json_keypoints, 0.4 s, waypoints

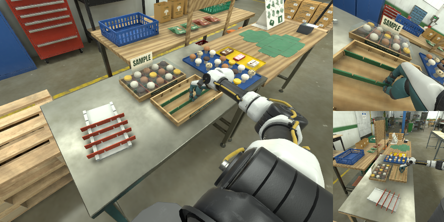R 436 -614 876, 7 19 -98, 97 -23 2, 0, tips 15 37 125, 23 50 126, 6 54 125, -9 41 63, -21 39 57. Base. Head -43 46. Camera 60 -61 1471, 49 -47 -73, -68 -73 1
{"arm": {"points": [427.7, -637.1, 993.6, 425.7, -611.4, 876.0, 445.4, -616.1, 876.4], "thumb": [15.3, 36.9, 124.8], "index": [23.1, 50.2, 125.6], "middle": [6.5, 54.0, 124.7], "ring": [-9.4, 40.8, 63.1], "little": [-20.9, 39.2, 57.2]}, "base": [0.0, 0.0, 0.000], "head": [-0.751, 0.800]}

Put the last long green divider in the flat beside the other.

{"arm": {"points": [428.3, -637.2, 991.7, 424.9, -611.1, 874.1, 447.2, -616.4, 874.5], "thumb": [15.2, 34.7, 124.9], "index": [23.1, 52.4, 126.7], "middle": [6.5, 56.0, 124.7], "ring": [-9.5, 40.9, 63.1], "little": [-20.6, 39.2, 57.2]}, "base": [0.0, -0.1, 0.000], "head": [-0.748, 0.800]}
